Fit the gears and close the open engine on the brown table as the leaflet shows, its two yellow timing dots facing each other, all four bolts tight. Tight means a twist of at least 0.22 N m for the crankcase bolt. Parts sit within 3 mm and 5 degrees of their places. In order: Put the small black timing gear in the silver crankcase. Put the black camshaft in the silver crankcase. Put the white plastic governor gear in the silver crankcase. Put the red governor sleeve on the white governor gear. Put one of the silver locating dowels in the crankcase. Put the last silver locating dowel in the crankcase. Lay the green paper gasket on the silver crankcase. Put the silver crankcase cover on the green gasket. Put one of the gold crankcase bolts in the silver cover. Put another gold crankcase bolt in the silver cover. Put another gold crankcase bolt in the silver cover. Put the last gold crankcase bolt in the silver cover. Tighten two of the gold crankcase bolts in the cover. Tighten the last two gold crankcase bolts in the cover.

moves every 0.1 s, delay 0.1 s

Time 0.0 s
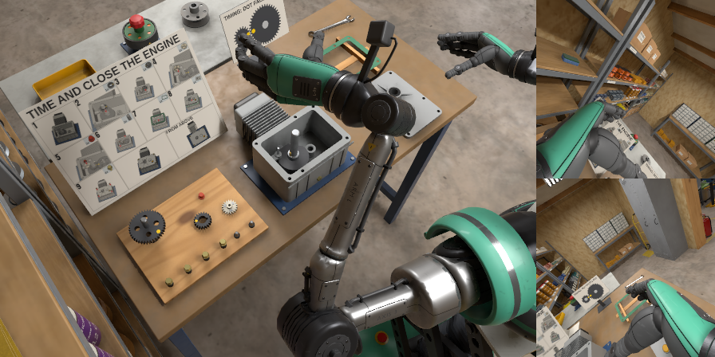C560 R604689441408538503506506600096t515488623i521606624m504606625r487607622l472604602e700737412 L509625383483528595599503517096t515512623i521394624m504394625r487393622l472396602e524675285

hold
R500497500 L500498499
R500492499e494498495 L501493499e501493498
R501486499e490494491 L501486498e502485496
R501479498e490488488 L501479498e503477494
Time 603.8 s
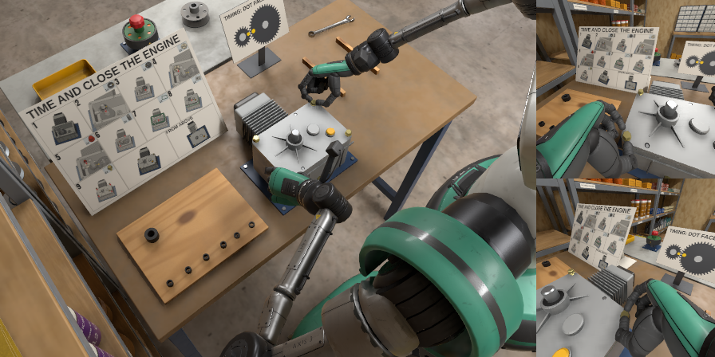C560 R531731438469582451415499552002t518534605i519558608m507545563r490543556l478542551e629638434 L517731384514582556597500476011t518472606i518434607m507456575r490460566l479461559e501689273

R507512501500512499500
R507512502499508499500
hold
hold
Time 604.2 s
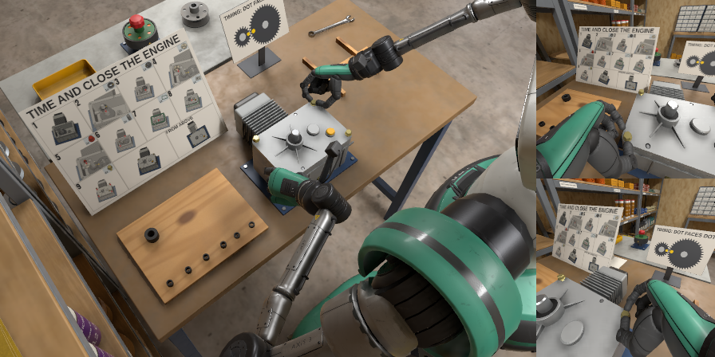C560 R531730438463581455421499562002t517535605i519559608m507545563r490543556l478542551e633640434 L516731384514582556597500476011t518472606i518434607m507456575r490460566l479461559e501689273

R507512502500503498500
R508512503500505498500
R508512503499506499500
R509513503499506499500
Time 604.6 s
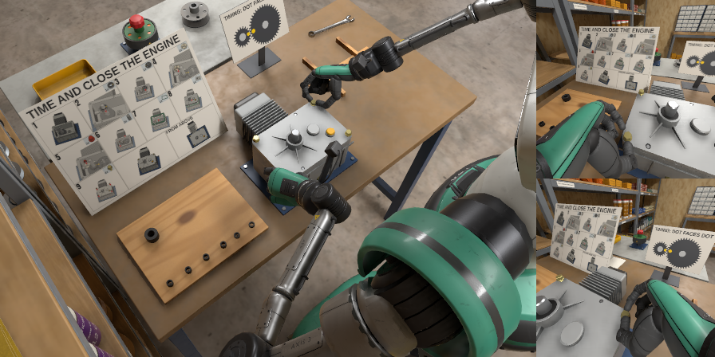C560 R531730438463582456423499563002t517535605i519559608m507545563r490543556l478542551e634641435 L516731384514582556597500476011t518472606i518434607m507456575r490460566l479461559e501689273

R509513504499505498500
R509513504499504498500
hold
hold
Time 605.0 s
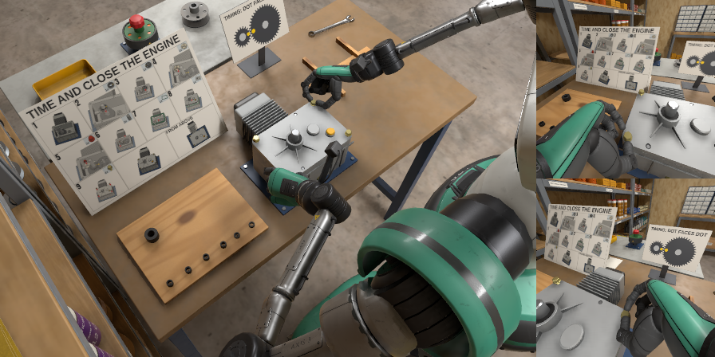C560 R531730438461582458426499567002t517535605i519559608m507545563r490543556l478542551e636642435 L516731384514582556597500476011t518472606i518434607m507456575r490460566l479461559e501689273

hold
R510513504499505498500
R511513504499507498500
hold
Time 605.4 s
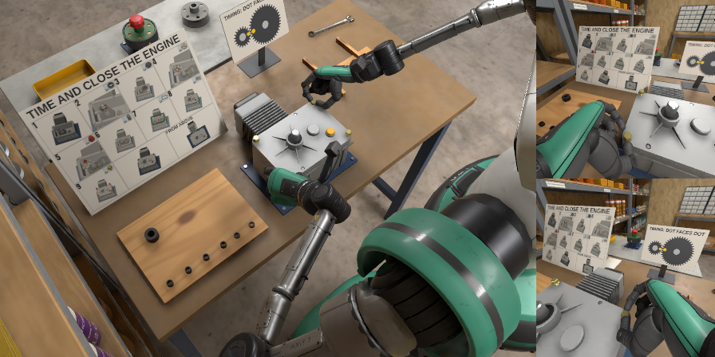C560 R531730438459581459428499569002t517535605i519559608m507545563r490543556l478542551e638644434 L516731384514582556597500476011t518472606i518434607m507456575r490460566l479461559e501689273

R510513505500504498500
L502500502
hold
hold
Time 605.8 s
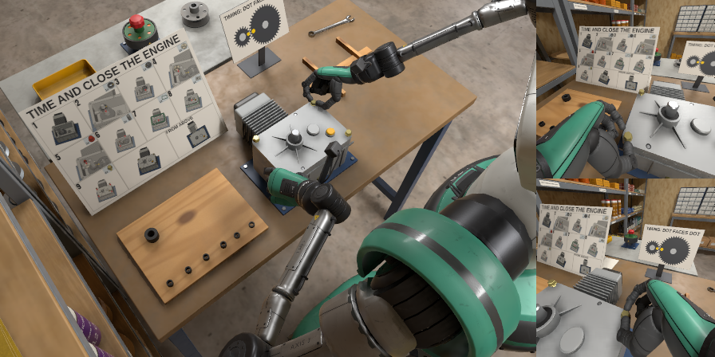C560 R531730438458582460429498571002t517535605i519559608m507545563r490543556l478542551e638645434 L516731384514582556597500476011t518472606i518434607m507456575r490460566l479461559e501689273

hold
R508512503
R506510502
R504508501
R502506500t502513493i502484491
R502506499t501505498i501494497
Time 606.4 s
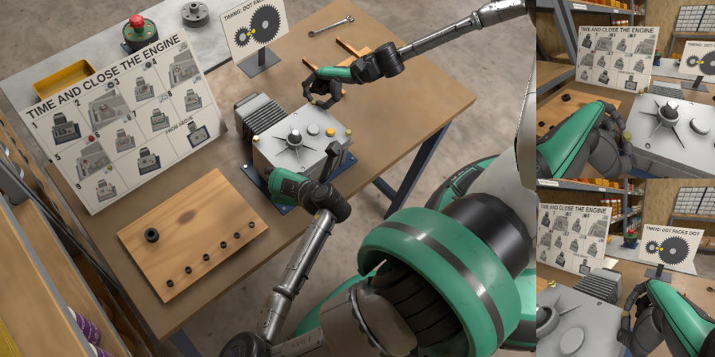C560 R531730438459582460430499571002t517535605i519559608m507545563r490543556l478542551e638644434 L516731385514582556597500476011t518472606i518434607m507456575r490460566l479461559e501689274

Rt500499500i500501500
hold
R502505500t500497501i499502501
Rt500496502i499503501
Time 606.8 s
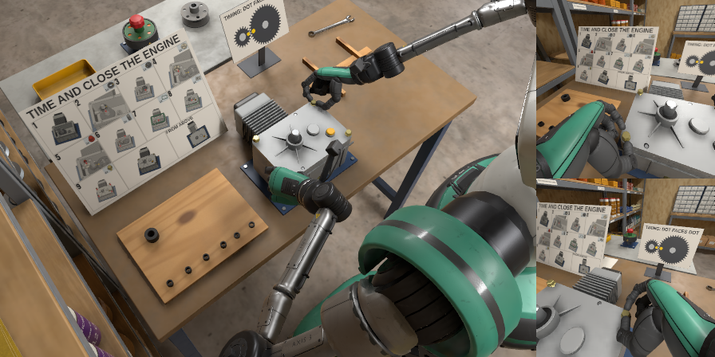C560 R531731438459582460430499572003t517535604i520560607m507545563r490543556l478542551e638644434 L517731385514582555597500476011t518472606i518434607m507456575r490460566l479461559e501689274

Rt500493502i499507501m500499502r500499501l500499501
Rt500494501i498507501m500499506r500497503
Rt500494502i498507502m500498507r500498506l501498505
Rt499494502i498504501m499499507l501499504
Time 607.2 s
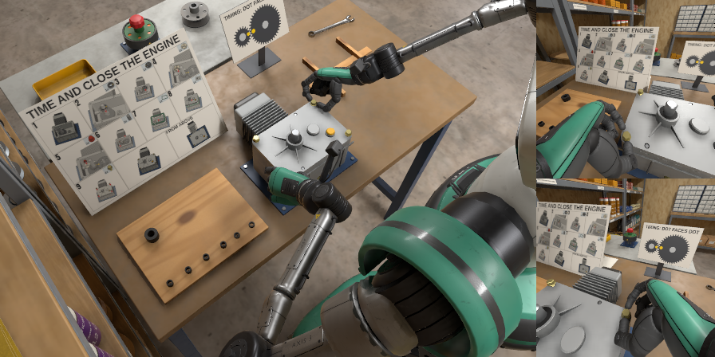C560 R532731437459582460430500572010t518530605i518565607m507544567r490540558l478541552e638644434 L517731385514582555597500476011t518472606i518434607m507456575r490460566l479461559e501689273

Ri499500500m499500505r500500503l501498504
Rm500501504r500500502l501499503
Rt497496502i500498500r500500502
Rr500500502l500500502
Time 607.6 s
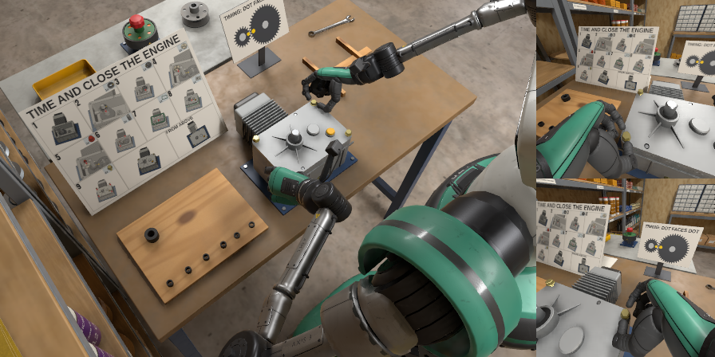C560 R531731438459582460430500572012t519528605i517567608m506543573r490540562l479539557e638644434 L517731385514582555597500476011t518472606i518434607m507456575r490460566l479461559e501689273

Rt496496502r500500502
Rr500500502l500500501
R501501500l500500501
R501497500
R501496500
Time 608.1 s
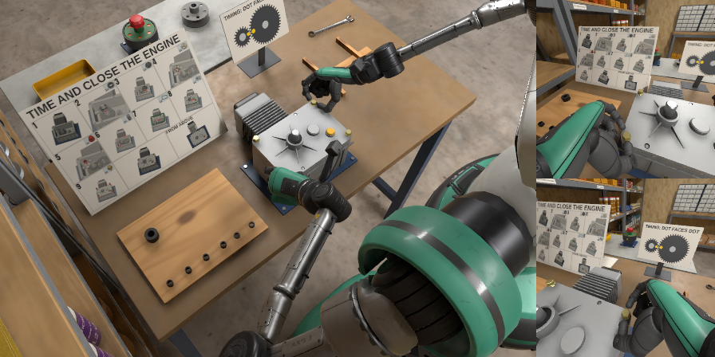C560 R532730437459582460430500572014t517526606i517566608m507544574r490540566l478539559e638643434 L516731385514582555597500476011t518472606i518434607m507456575r490460566l479461559e501689273

Rt498498502
R500498500t501502501
Rt502504500
Rt502504499
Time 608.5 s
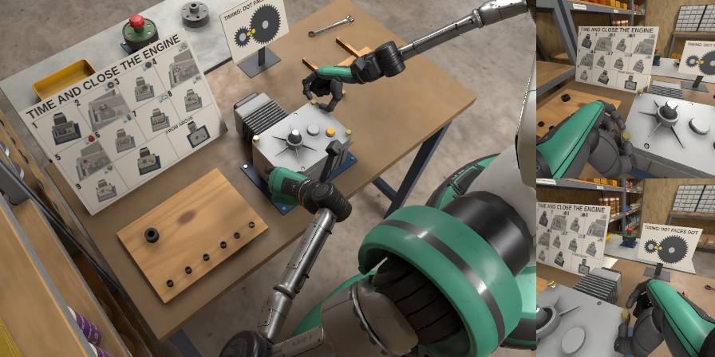C560 R532730437459582460431500572014t516526608i517566608m507544574r490540566l478539559e638643434 L517731385514582555597500476011t518472606i518434607m507456575r490460566l479461559e501689273

hold
L499500499
L499501499
hold
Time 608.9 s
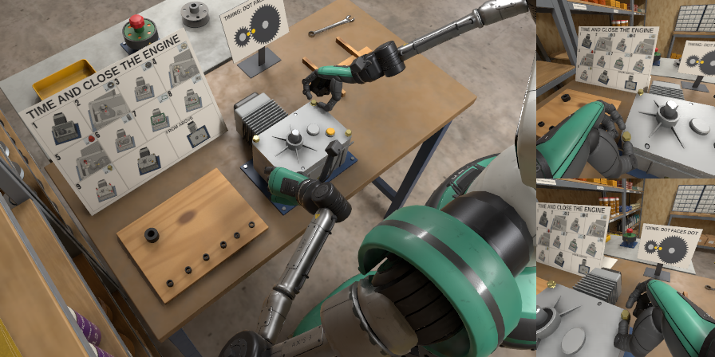C560 R532730438459582460431500572012t517528607i517566608m507544574r490540566l478539559e638643434 L516731385514582555597500476011t518472606i518434607m507456575r490460566l479461559e501689273

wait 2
Lt500495500i500504501
hold
Li500505500
Lt500498500i500506500
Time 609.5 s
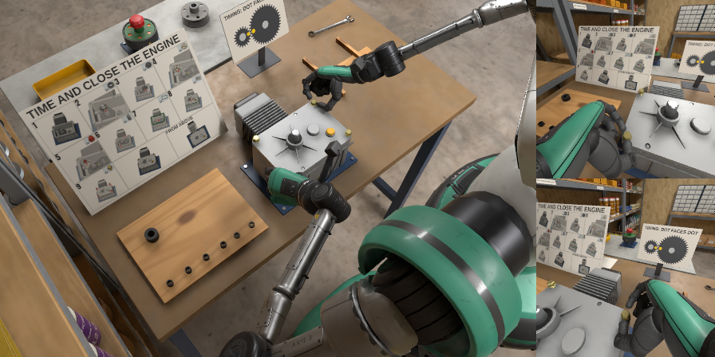C560 R532730438459582460431500572012t517528607i517566608m507544574r490540566l478539559e638643434 L516731385514582555597500476007t518468607i518437608m507456575r490460566l479461559e501689273

hold
Li500501500
Lt500496497i501507496m500500498r500500499l500500499
Lt501488493i503513491m500500497r500500497l500500497
Lt502483490i504518488m500500497
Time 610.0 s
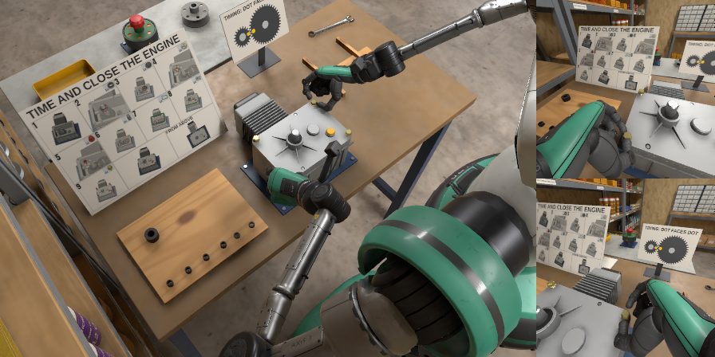C560 R532730438459582460431500572012t517528607i517566608m507544574r490540566l478539559e638643435 L516731385514582555597500476003t518466606i518441608m507456574r490460566l479461559e501689273

Lm500500497r500500497l501499497
Lt502482490i503518488m500500497r500500497
Lm500500497r500500497l501499498
L500503500m500500497r500500497l500500498
